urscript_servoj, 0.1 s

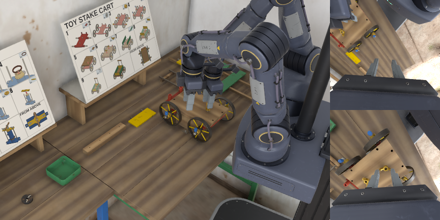R joints -65 48 -39 120 21 32 149, 332 -22 930, 1 0 -100, -72 70 -1, 32. L joints 22 8 41 121 -28 62 -110, 336 179 1066, 1 0 -100, -59 81 0, 38. Torso joints 575. Base. Camera -66 1248 1967, 32 -70 -64, -89 -45 6
servoj([-1.1305, 0.8354, -0.6722, 2.1013, 0.3582, 0.5594, 2.6055]) # right
rq_move(180) # right
servoj([0.3804, 0.1394, 0.7084, 2.1195, -0.4842, 1.0806, -1.9147]) # left
rq_move(167) # left
set_torso([0.575])
set_base([0.000, 0.000, 0.0000])

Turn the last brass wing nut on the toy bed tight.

servoj([-1.0886, 0.8246, -0.6266, 2.0773, 0.2877, 0.5640, 2.4631]) # right
rq_move(255) # right
servoj([0.3801, 0.1406, 0.7082, 2.1186, -0.4850, 1.0809, -1.9142]) # left
set_base([0.000, 0.000, -0.0003])
